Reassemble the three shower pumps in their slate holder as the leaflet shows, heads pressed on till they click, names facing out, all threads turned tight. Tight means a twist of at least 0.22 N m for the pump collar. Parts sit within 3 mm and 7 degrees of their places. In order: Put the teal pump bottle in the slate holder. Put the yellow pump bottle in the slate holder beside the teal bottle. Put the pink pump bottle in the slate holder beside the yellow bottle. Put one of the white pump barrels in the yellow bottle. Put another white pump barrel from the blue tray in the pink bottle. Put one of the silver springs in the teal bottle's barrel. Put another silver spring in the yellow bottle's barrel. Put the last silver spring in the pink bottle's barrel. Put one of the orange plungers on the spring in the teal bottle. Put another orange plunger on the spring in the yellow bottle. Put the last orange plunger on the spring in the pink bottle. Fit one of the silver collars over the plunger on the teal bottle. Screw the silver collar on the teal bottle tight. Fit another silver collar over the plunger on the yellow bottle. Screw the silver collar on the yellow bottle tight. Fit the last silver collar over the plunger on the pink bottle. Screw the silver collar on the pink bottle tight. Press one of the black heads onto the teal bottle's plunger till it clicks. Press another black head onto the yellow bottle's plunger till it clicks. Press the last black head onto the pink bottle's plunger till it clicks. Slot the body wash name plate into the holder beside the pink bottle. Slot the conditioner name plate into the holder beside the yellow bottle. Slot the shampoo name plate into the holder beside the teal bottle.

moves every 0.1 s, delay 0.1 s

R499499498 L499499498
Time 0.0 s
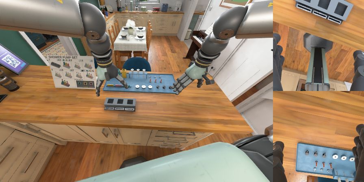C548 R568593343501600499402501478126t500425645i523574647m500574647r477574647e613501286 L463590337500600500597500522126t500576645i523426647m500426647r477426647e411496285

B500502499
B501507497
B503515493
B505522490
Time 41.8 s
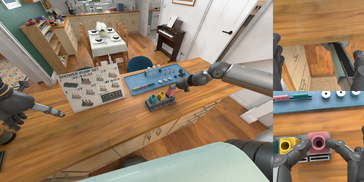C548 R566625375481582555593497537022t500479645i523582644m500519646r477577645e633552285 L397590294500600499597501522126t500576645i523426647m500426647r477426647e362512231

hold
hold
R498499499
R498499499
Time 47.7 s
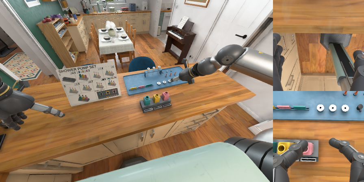C548 R566607376481582555593497537038t500471645i523602630m500527646r477603629e633548286 L397590295500600499597500522126t500576645i523426647m500426647r477426647e362511231

B489433539
B489431540
B489431541
B489431541
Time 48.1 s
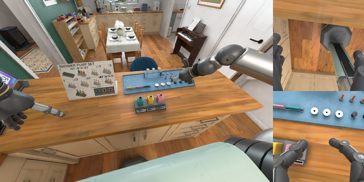C548 R565607376481582555593497537038t500471645i523602630m500527646r477603629e635548289 L397589295500600499597500522126t500576645i523426647m500426647r477426647e365512229

B489432540
B489435538
B490437537
B490441535
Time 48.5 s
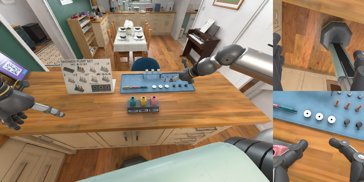C548 R565608376481582554593497537038t500471645i523602630m500527646r477603629e632548286 L397589295499600499597501522126t500576645i523426647m500426647r477426647e361511231

B491446531
B492452528
B493458525
B493464521
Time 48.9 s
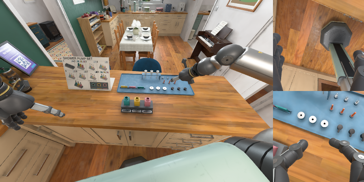C548 R565608376481582554593497537038t500471645i523602630m500527646r477603629e631548287 L397589295499600499597501522126t500576645i523426647m500426647r477426647e361511231

B494471517
B496479512
B497487508
hold
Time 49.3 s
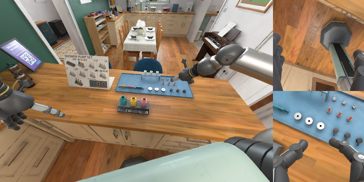C548 R565608376481582554593497537038t500471645i523602630m500527646r477603629e631548286 L397589295499600499597501522126t500576645i523426647m500426647r477426647e360512231

hold
hold
R497501504500501500500 B500500500
R498504512500502500500
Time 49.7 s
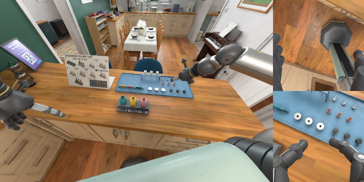C548 R565607376481582555593497537038t500471645i523602630m500527646r477603629e633548286 L397590295500600499597500522126t500576645i523426647m500426647r477426647e362512231

R495509525500504500500
R490514537500506500500
R485517547500507500500
R483518553501508500500
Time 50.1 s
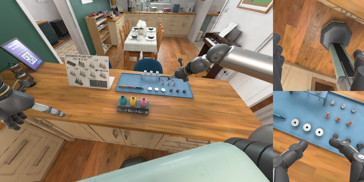C548 R562611387485582555595497531038t500471645i523602630m500527646r477603629e627545296 L397589295499600499597501522126t500576645i523426647m500426647r477426647e361511231

R482519556501508500500e460493547
R483519556501508500500e455496546
R484519555501509500500e451503544
R484520554501509500500e447508541
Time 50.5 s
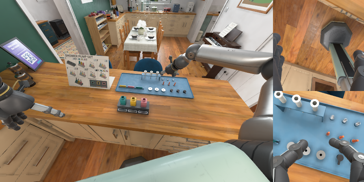C548 R556620410491582556598497520038t500471645i523602630m500527646r477603629e611542315 L398590294500600499597501522126t500576645i523426647m500426647r477426647e362511231

R485517550501508500500
R487514543501506500500
R491510529501504500500
R495505517501503500500
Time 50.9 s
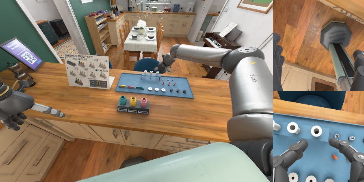C548 R549629434498582557600496508038t500471645i523602630m500527646r477603629e586547331 L398590294500600499597501522126t500576645i523426647m500426647r477426647e362512230

R499501506
R501499500
hold
hold
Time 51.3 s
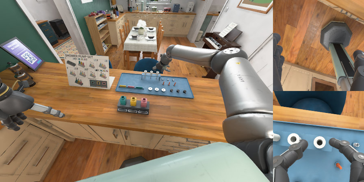C548 R548630437499582557600496506038t500471645i523602630m500527646r477603629e584548333 L398590294500600499597501522126t500576645i523426647m500426647r477426647e362512230

hold
hold
R500503499
R501506500
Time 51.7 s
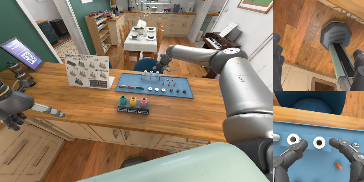C548 R548630437499582558600496506038t500471645i523602630m500527646r477603629e584548332 L398590294500600499597501522126t500576645i523426647m500426647r477426647e362512230

R502511500
R502513500t500502500m500499500
R501513500t500505500m500496500
R501509499t500509500m500492500
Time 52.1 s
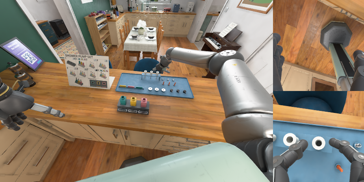C548 R549635438499582557600496506037t500472645i523602630m500527646r477603629e582551333 L398590294500600499597501522126t500576645i523426647m500426647r477426647e362512230

Rt500511500m500490500
R501500498t500508500
Rt500503499i500499501m500496499r500498501
Rt500503499i500496503m500494498r500496504
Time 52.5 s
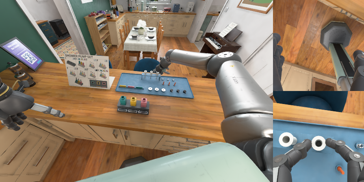C548 R549637438499582558600496506022t500480645i523602630m500520647r477603629e582552333 L398590294500600499597501522126t500576645i523426647m500426647r477426647e362512230

Rt500505498i500494505m500491497r500494505
Ri500494505m500492498r500494505
Ri500494505m500493498r500494505
Ri500494504r500494504
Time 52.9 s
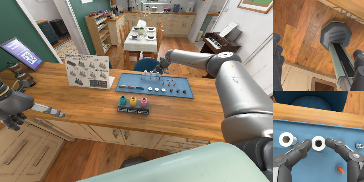C548 R549637438499582558600496506021t500480645i523597634m500519646r477597634e582552333 L398590294500600499597501522126t500576645i523426647m500426647r477426647e362512230

Ri500498502r500496503
hold
Ri500498501r500497502
Ri500498501r500499501
